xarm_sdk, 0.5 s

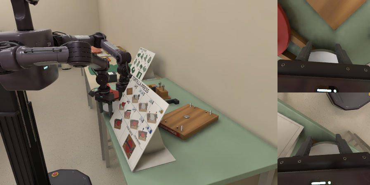R 392 68 857, 0 0 -100, -86 50 0, 60. L 486 232 857, 0 0 -100, 87 -50 0, 59. Base. Camera 660 -979 1396, -6 93 -37, 100 6 -2
right.set_servo_cartesian([392.0, 68.1, 857.2, 179.9, -0.1, -120.3])
right.set_gripper_position(467)
left.set_servo_cartesian([486.2, 231.6, 856.6, -179.8, 0.1, 60.0])
left.set_gripper_position(459)
base.move(0.0, 0.0, 0.0)

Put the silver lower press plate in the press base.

right.set_servo_cartesian([399.7, 82.5, 855.4, 179.9, -0.1, -120.3])
left.set_servo_cartesian([478.1, 217.6, 856.2, -179.9, 0.2, 60.0])
left.set_gripper_position(460)
base.move(0.1, 0.1, 0.0)
